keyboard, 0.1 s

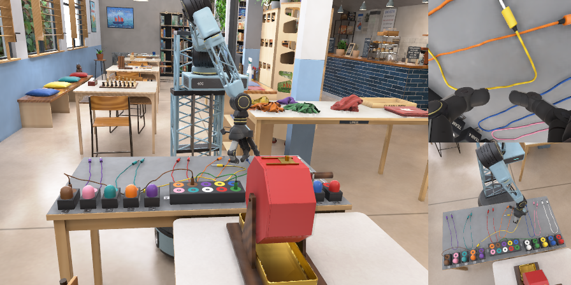R 142 557 1456, 4 98 -17, 59 12 80, 29, tips 0 -28 158, 30 124 157, 0 25 160, -30 125 157. Base. Camera 614, 1 31 95, 100 -4 0

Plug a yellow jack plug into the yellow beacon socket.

> a2 w1 k1 q4 j1 x1
